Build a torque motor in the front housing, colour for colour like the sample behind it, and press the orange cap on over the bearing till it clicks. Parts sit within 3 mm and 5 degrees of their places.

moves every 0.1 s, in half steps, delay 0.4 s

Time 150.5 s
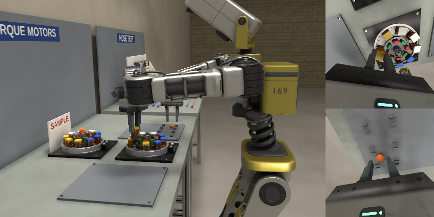C512 R512598623500600500401500517037e579526643 L474583527500600500564500577022e487532457

R498516499 L501520498
R498524499 L500532500
R500526500 L497538501
R500524500e489498501 L500536500
R500520500 L500530500
R500514500500500500500 L500524500
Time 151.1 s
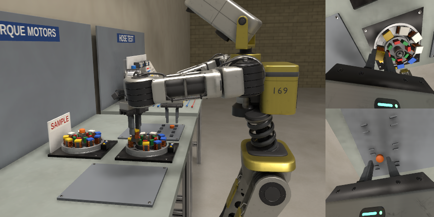C512 R512601623500600500401500517037e578527643 L474587527500600500564500577022e487534456

R503510499500500500463 L500520500
R500504500500500500500 L500514500
L500512500
L500508500
L500504500
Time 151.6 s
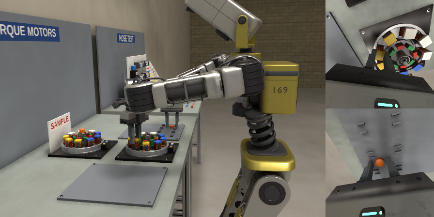C512 R512606623500600500401500517037e577527643 L474595527500600500564500577022e488538457

hold
hold
L500500500
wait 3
R500478500 L500500500500500500514
R500454500 L500500500500500500505
R499430496
R496420486
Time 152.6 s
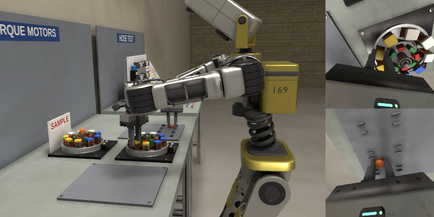C512 R512606623500600500401500517023e577527643 L473597527500600500564500577022e488538457

R484434454 L500494500
R472460419 L500484500
R467480398 L500464500
R466488394e411480481 L501442498
R464490393e411476476 L501424484
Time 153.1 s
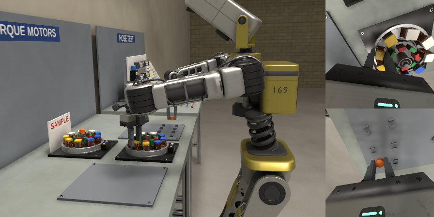C512 R511591621499600500401500517023e578524643 L474597527500600500564500577027e488538457

R464490393 L502420463500498500540
R464490393 L505438434501496498540
R466490394 L508458414501496498540
R466490394 L507468403500498500540
R463490395 L508470401500498500529
